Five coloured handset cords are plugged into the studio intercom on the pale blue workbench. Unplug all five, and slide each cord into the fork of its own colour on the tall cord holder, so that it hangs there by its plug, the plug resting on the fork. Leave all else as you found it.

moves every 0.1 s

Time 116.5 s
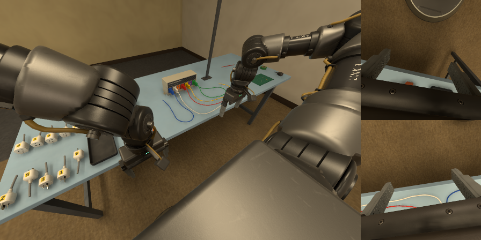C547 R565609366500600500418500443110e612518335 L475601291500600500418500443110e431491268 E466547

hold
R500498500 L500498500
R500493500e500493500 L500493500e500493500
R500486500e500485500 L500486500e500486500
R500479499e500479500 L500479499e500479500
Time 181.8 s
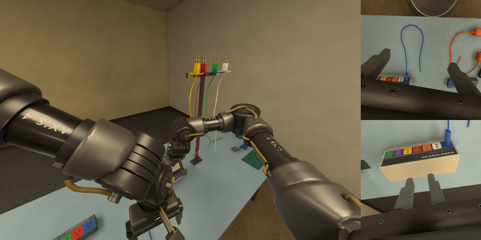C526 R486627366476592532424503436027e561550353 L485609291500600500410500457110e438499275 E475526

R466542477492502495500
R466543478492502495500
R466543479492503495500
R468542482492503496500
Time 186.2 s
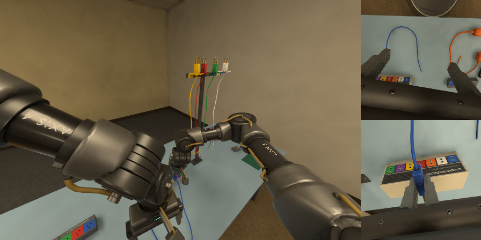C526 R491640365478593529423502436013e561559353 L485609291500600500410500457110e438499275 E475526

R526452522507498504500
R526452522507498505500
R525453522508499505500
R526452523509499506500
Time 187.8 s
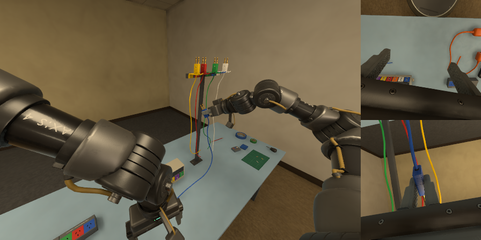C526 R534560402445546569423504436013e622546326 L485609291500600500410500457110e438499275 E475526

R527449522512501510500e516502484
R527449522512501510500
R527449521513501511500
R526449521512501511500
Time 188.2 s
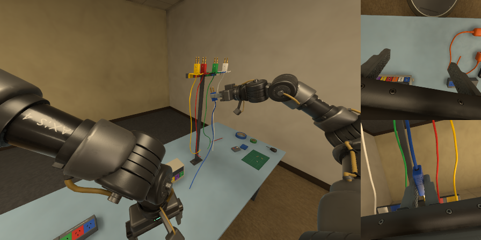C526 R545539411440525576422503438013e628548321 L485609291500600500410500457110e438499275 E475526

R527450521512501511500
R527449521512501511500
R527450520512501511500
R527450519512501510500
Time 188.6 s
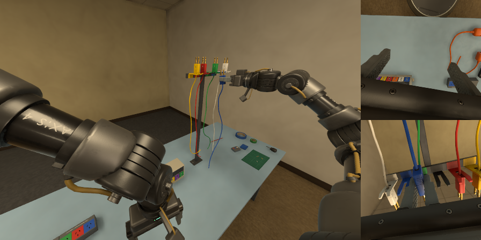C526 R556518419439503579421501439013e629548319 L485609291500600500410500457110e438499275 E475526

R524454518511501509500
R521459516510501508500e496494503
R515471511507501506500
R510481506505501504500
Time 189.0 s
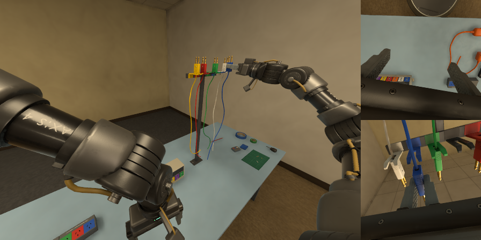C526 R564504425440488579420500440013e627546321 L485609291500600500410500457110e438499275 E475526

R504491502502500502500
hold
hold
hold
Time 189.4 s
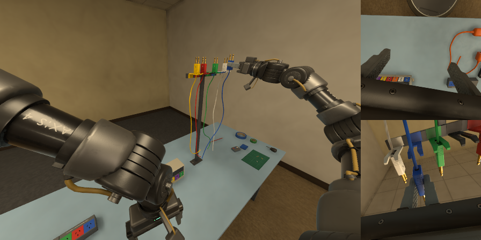C526 R565503426440486579420500439013e627546321 L485609291500600500410500457110e438499275 E475526

hold
hold
hold
R499500499
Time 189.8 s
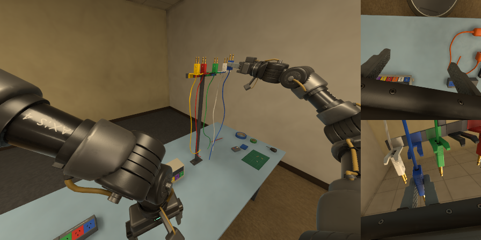C526 R565503426440486579420500439013e627546321 L485609291500600500410500457110e438499275 E475526

hold
hold
hold
hold
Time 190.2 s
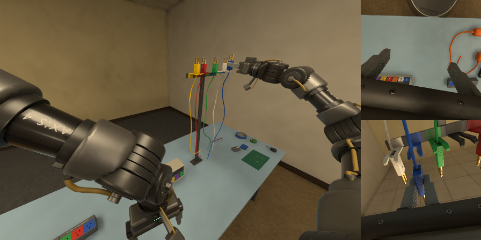C526 R565503426440487579420500439013e627546321 L485609291500600500410500457110e438499275 E475526

hold
hold
hold
R499500501
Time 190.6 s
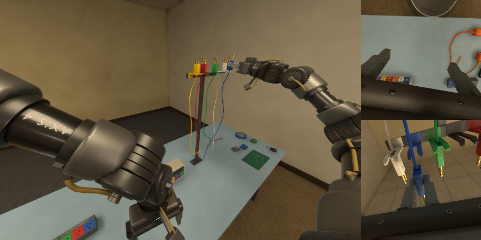C526 R565503426440487579420500440013e627546321 L485609291500600500410500457110e438499275 E475526

R496500505
R492501510
R487501516
R484501520
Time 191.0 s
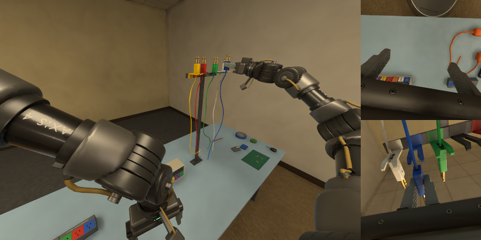C526 R561503431440487579421500439013e624545324 L485609291500600500410500457110e438499275 E475526

R483502521
R485504519
R490507513
R496508505
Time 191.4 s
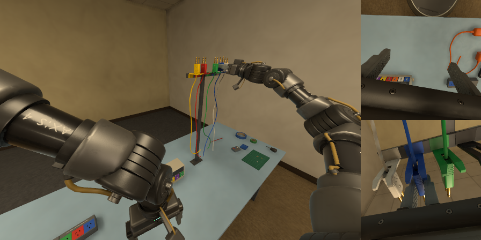C526 R556505437440487579420500439013e618544329 L485609291500600500410500457110e438499275 E475526

R499506501
hold
hold
hold
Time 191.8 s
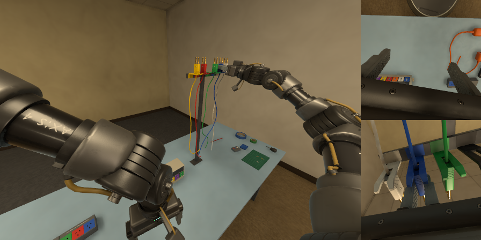C526 R556506438440486579420500440013e618545330 L485609291500600500410500457110e438499275 E475526

hold
hold
hold
R500501500500500500519
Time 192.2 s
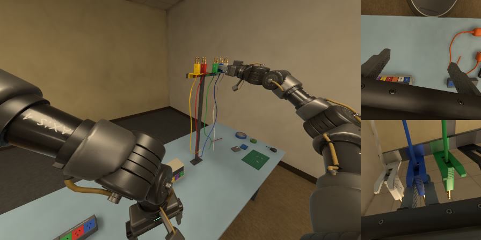C526 R556506438440486579420500440013e618544330 L485609291500600500410500457110e438499275 E475526

hold
hold
hold
R500499498
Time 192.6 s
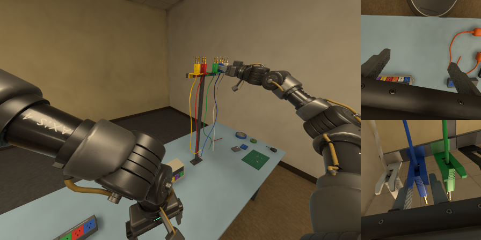C526 R556507438440486579420500440032e618545330 L485609291500600500410500457110e438499275 E475526

R503499494
R508499488
R516499479
R523498470
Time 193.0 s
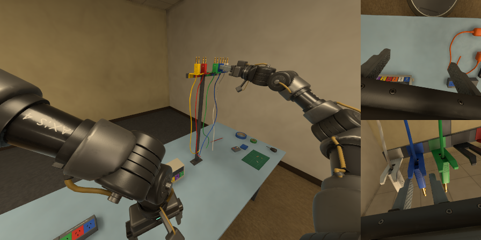C526 R559507433440486579420500440032e622546326 L485609291500600500410500457110e438499275 E475526

R527497465
R526498465
R520499472
R513499481
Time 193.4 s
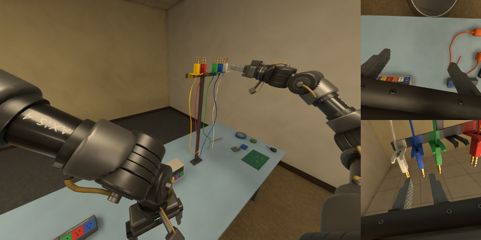C526 R570506419440486579420500440032e631550317 L485609291500600500410500457110e438499275 E475526

R505500491
hold
hold
R500499500
hold
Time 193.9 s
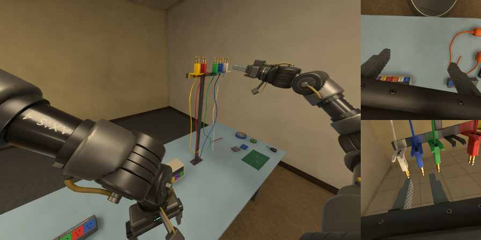C526 R571506418440486579420500440032e633551314 L485609291500600500410500457110e438499275 E475526

hold
hold
hold
hold
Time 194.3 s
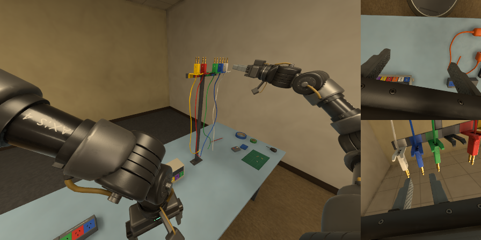C526 R571506418440486579420500440032e633551315 L485609291500600500410500457110e438499275 E475526

hold
hold
hold
hold
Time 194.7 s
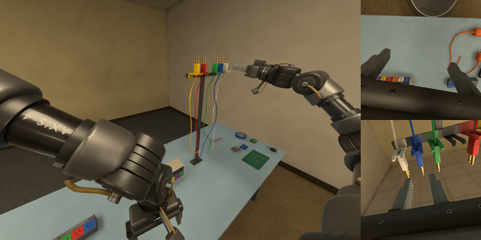C526 R571506418440486579420500440032e633551315 L485609291500600500410500457110e438499275 E475526

done
